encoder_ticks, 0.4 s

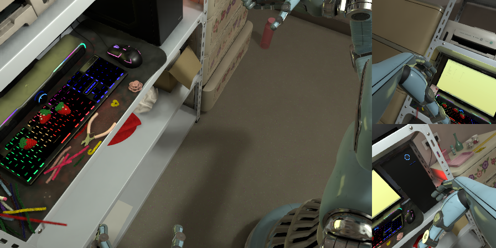R joints 23 66 53 139 72 -88 104, 503 -303 224, 48 78 -39, 82 -56 -12, 108, tips 16 23 126, 25 155 127, 7 155 127, -11 156 122, -28 156 103. L joints -16 58 72 144 66 -44 89, 463 346 254, 64 -69 -33, -76 -55 -34, 108, tips 16 -23 126, 25 -155 127, 7 -155 127, -11 -156 122, -28 -156 103. Torso joints 172. Camera 338 420 835, 24 -45 -86, -88 -48 0
2306,2795,2655,3628,2871,1045,3235,108,16,23,126,25,155,127,7,155,127,-11,156,122,-28,156,103,1869,2707,2866,3684,2799,1548,3062,108,16,-23,126,25,-155,127,7,-155,127,-11,-156,122,-28,-156,103,172

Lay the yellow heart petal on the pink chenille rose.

2306,2795,2655,3628,2870,1046,3235,95,16,23,126,19,155,127,5,99,118,-12,109,123,-26,126,118,1869,2707,2864,3684,2798,1548,3062,108,16,-23,126,25,-155,127,7,-155,127,-11,-156,122,-28,-156,103,172
